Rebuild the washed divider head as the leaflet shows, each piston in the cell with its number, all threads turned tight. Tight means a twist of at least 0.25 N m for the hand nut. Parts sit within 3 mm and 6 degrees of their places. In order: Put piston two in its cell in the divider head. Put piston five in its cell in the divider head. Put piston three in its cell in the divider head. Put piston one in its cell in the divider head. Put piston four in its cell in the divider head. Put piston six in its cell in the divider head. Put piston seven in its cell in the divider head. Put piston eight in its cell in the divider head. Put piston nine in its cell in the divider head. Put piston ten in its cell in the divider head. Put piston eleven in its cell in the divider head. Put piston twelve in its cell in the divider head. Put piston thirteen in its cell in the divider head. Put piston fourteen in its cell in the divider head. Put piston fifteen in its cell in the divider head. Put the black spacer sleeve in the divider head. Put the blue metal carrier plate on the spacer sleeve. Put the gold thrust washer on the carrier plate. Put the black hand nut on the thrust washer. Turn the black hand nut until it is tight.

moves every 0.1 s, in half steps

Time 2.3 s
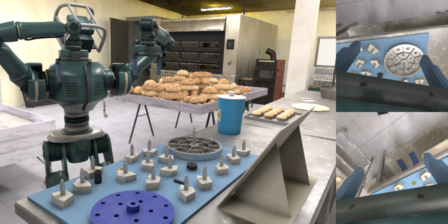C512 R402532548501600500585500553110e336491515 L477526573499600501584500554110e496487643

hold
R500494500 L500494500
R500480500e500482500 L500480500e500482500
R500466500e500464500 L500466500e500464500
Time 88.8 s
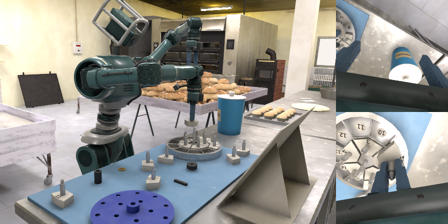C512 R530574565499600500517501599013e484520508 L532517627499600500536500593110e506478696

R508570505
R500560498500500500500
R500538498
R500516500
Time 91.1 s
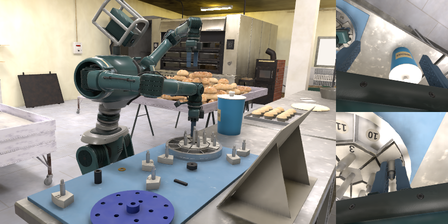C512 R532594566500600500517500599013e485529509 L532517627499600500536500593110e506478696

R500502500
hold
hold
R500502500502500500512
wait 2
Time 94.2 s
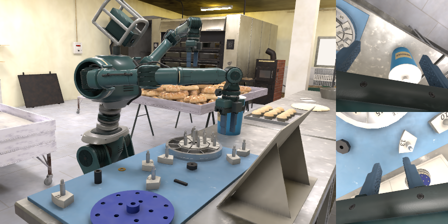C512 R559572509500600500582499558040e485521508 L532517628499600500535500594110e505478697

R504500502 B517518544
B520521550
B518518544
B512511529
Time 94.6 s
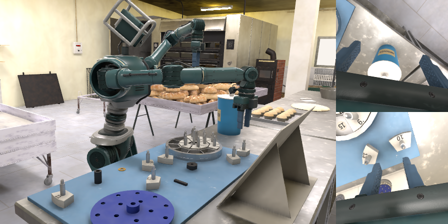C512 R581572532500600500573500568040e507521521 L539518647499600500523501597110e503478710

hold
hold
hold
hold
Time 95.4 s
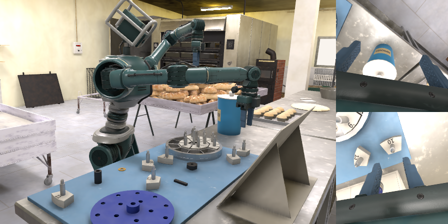C512 R583572535500600500572500569040e510521522 L539517648499600500521500598110e502478712

R500528502
R500546502
R500552500
R500544500
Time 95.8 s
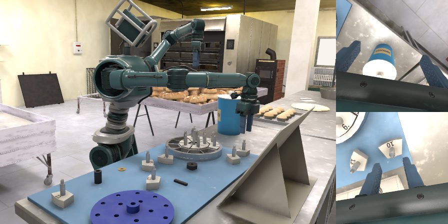C512 R584579535500600500572500569040e510525522 L539517649499600500521500598110e502478712

R500528502
R500512502
hold
hold
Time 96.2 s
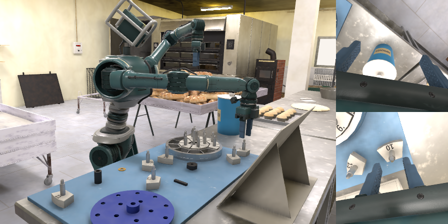C512 R584584536500600500572500569040e510527522 L539517649499600500521500598110e502478712

R500514500500500502495
R500530500500500502491
R500552500
R500560498500500500495
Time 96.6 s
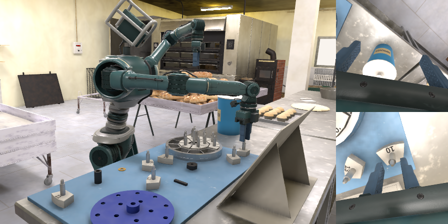C512 R584589535499600500572500569031e510530523 L539517649499600500521500598110e502478712

R500554500
R500536500
R500518502
R500504500
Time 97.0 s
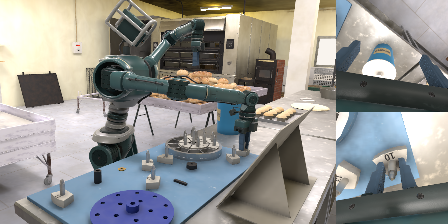C512 R584598535499600500572501569026e511534523 L539517649499600500521500598110e502478712

hold
R500500500500500500474
R500500500
hold
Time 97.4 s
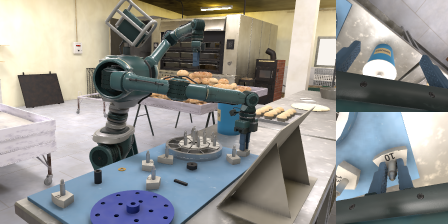C512 R584598535499600500572501569015e511534523 L539517649499600500521500598110e502478712

hold
R500496500
R500482500
R500462500
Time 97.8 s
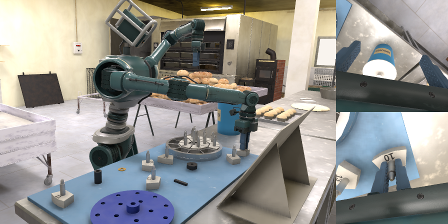C512 R583597535499600500572501569013e511533523 L539517649499600500521500598110e502478712

R496430502500502498500
R486408505500504500500
R467402512500508500500
R444414522500510500500
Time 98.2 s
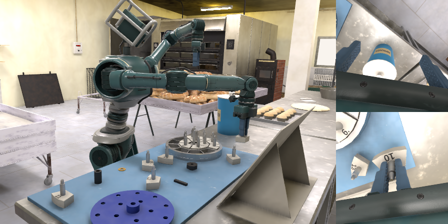C512 R580580537500600500574500567013e508525518 L539517649499600500521500598110e502478712

R422436531500512500500
R407462536500512502500
R399484539500512502500
R397494541502512502500e455486451
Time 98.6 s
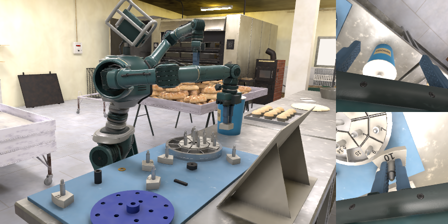C512 R563571544500600499580500561013e499520506 L539517649499600500521500598110e502478712

R395498543502512502500
R395500541500512502500
R395500541500512502500
R397502541502512502500
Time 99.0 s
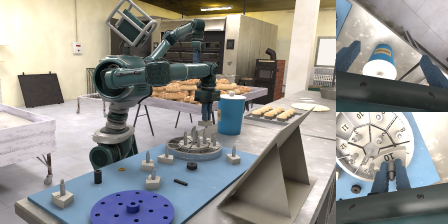C512 R541570553500600499584500554013e491518498 L539517649499600500521500598110e502478712

R397504543502510502500
R401508541500510502500
R422518533500508502500
R448534520e496506496
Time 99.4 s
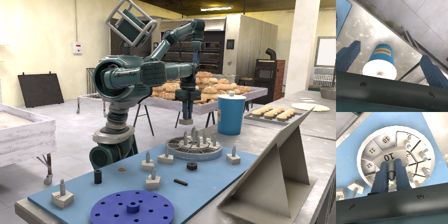C512 R522572561500600499588500548013e487518495 L539517649499600500521500598110e502478712

R473558510
R492570505
R498560502
R500536500
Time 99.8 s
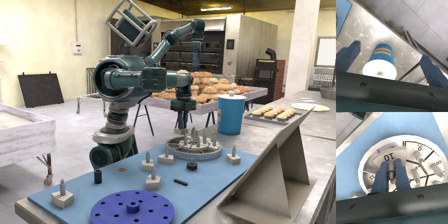C512 R519585562499600500588501547013e488523495 L539517649499600500521500598110e502478712

R500516500
hold
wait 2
R500500500
R500502502502502498500
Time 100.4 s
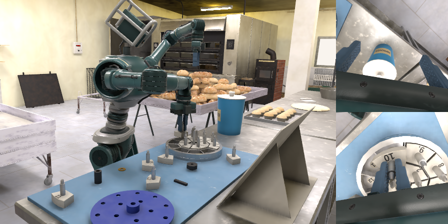C512 R519587562499600500588501547013e488524495 L539517649499600500521500598110e502478712

R500506502
R498508502
R498510502
R498510502
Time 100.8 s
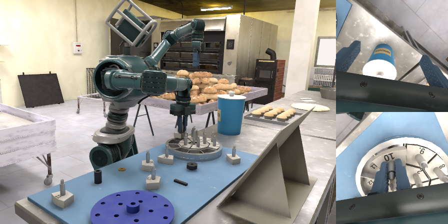C512 R518588563500600501589500546013e488525495 L539517649499600500521500598110e502478712

R500510502
R500510500
R500510500
R500510500
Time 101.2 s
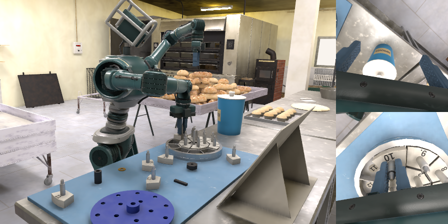C512 R518591563500600501589500547013e488526495 L539517649499600500521500598110e502478712

R500510500
R500510500
R500510500
R500510500
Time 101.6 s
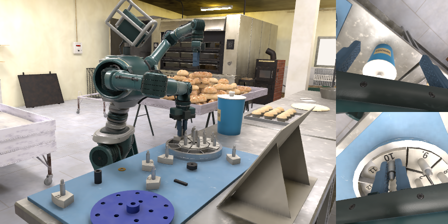C512 R518593563500600501589500547013e489527495 L539517649499600500521500598110e502478712

R500508500
R500508500
hold
hold
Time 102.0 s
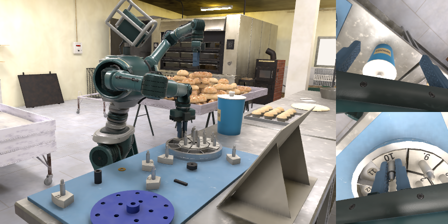C512 R518595563500600501589500547013e489528495 L539517649499600500521500598110e502478712

hold
R500500500498502500512
hold
hold
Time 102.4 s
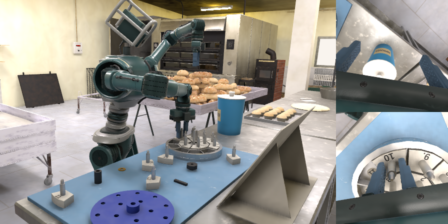C512 R518595563500600500589500546025e489528495 L539517649499600500521500598110e502478712

R500498500
R500482500
R500460500
R500434500e494462498
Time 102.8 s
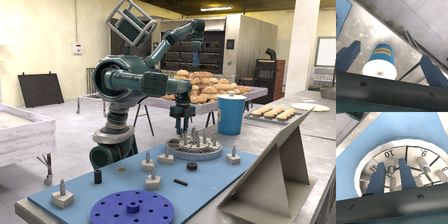C512 R518591563500600500589500546025e489526495 L539517649499600500521500598110e502478712

R498418494500500500515
R486434471500506500500
R474462442500514500500
R463484419500526500500
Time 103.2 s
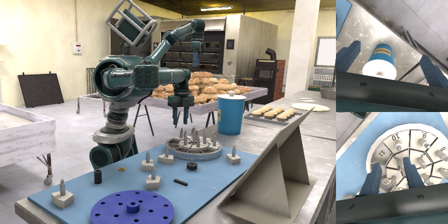C512 R516578557501600500591499542040e482520491 L539518649499600500521500598110e502478712

R460494409500534502500
R458500409498538502500
R456500409498540500500
R454500407498540500500
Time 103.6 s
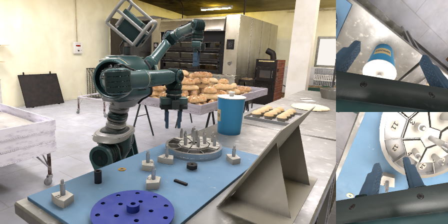C512 R505577536501600500599499513040e459523481 L539517649499600500521500598110e502478712

R454500407500540500500
R454500409500540500500
R452500408498540502500
R452500410498540502500
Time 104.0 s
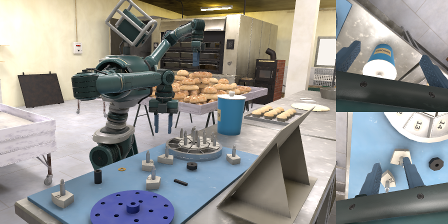C512 R495577517500600500599500484040e434528478 L539517649499600500521500598110e502478712

R450500410498540500500
R448498410500540500500e404524523
R446498412500540500500e414526528
R446500414500540500500e422526531
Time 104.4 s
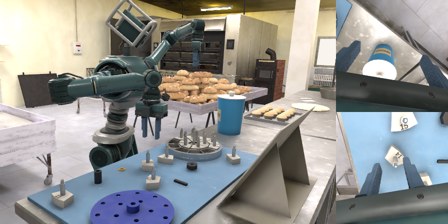C512 R484577499501600500590500456040e414533483 L539517649499600500521500598110e502479712

R444500414498540500500
R442500416498540502500
R440498416498540502500
R440500418500540500500
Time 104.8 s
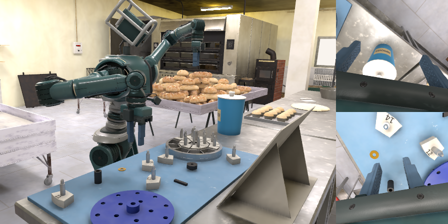C512 R473577483500600500576500435040e400536490 L539517649499600500521500598110e502478712

R437500419500540500500
R435500419498540500500
R435500421498540500500e466482524
R433500421500540500500e468472522
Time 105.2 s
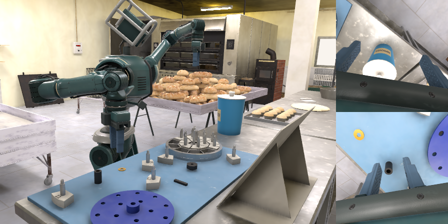C512 R458577465501600500551500414040e392535495 L539518649499600500521500598110e502478712

R433500421500540502500e477478516
R431506423498540502500e487494511
R431514425498540500500e489500509
R431520425498540500500e494500506
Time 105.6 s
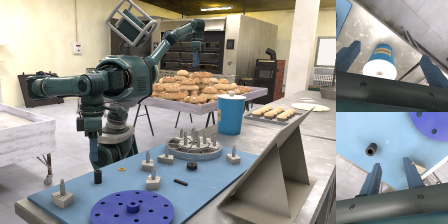C512 R443579449500600500523500403040e388533498 L539517649499600500521500598110e502478712

R431522427500538500500e500502500
R435518429500534500500e506502494
R438516434498528500500e506500494
R453510451498516500500e506498494
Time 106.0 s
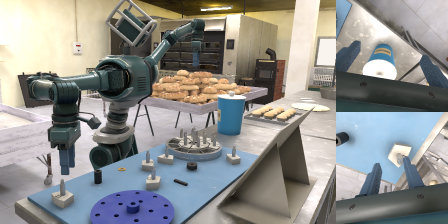C512 R429583435500600500501500400040e389533498 L539518649499600500521500598110e502478712

R472504472498506500500e507498492
R489498487e502502498
hold
hold
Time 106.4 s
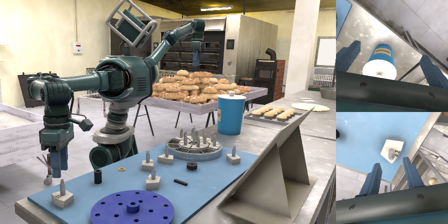C512 R427583432501600500500500400040e389533497 L539517649499600500521500598110e502478712

hold
R502516500500500502495
R504532500502500502490
R504554500
